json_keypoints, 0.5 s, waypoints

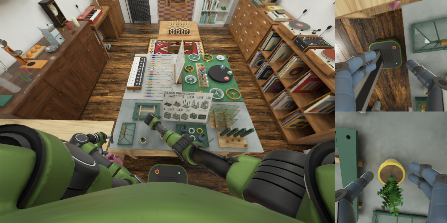R 512 165 44, 0 0 -100, -95 -31 0, 63, tips 0 -41 145, 12 40 146, -12 39 146. L 255 411 215, -14 -6 -99, 96 -26 -12, 55, tips 0 37 145, 12 -36 146, -12 -35 146. Base. Camera 100 6 986, 51 3 -86, 5 -100 0
{"right": {"points": [512.0, 165.2, 164.1, 551.1, 178.3, 44.0, 472.0, 152.1, 44.3], "thumb": [0.0, -40.9, 144.9], "index": [11.5, 39.8, 146.4], "middle": [-11.5, 39.3, 146.3]}, "left": {"points": [271.4, 418.6, 333.4, 290.9, 401.4, 210.3, 218.9, 420.8, 219.1], "thumb": [0.0, 36.7, 145.1], "index": [11.5, -35.6, 146.4], "middle": [-11.5, -35.4, 146.2]}, "base": [0.0, 0.0, 0.000]}

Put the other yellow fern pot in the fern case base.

{"right": {"points": [511.5, 164.7, 164.3, 533.5, 172.5, 44.3, 489.5, 157.9, 44.3], "thumb": [0.0, -23.0, 143.5], "index": [11.5, 24.6, 145.4], "middle": [-11.5, 23.9, 145.2]}, "left": {"points": [271.3, 418.5, 333.4, 291.0, 401.3, 210.4, 218.8, 420.9, 219.2], "thumb": [0.0, 36.9, 145.1], "index": [11.5, -35.5, 146.5], "middle": [-11.5, -35.7, 146.2]}, "base": [0.0, -0.2, 0.000]}
